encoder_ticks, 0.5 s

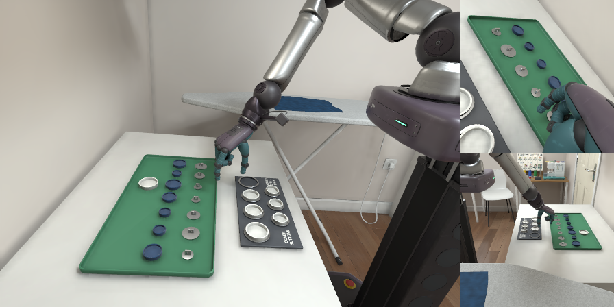R joints 58 71 39 111 7 -4 -84, 474 -55 64, -3 4 -100, 84 54 -1, 45, tips 15 6 124, 15 88 126, 6 43 74, -10 41 64, -22 40 58. Torso joints 782. Camera 492 576 433, -2 -90 -44, -100 -2 8
2702,2854,2495,3313,2127,2007,1097,45,15,6,124,15,88,126,6,43,74,-10,41,64,-22,40,58,782

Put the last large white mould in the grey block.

2490,2869,2432,3025,2178,2148,1186,45,15,6,124,15,88,126,6,43,74,-10,40,66,-22,40,59,782
